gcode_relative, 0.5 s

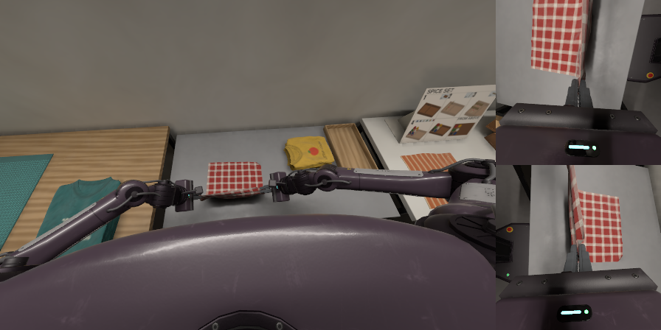R 352 -95 934, 22 58 -79, 96 0 27, 3. L 350 182 937, 26 -26 -93, -96 0 -26, 2. Base. Head -6 62. Camera 118 -6 1615, 47 -5 -88, -10 -100 0

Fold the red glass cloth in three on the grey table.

T1 G91 G1 X-14.4 Y-0.4 Z-29.1 A0.1 B2.7 C0.0 S5.0
T2 G91 G1 X-14.8 Y0.3 Z-28.7 A-0.1 B2.8 C0.0 S0.0
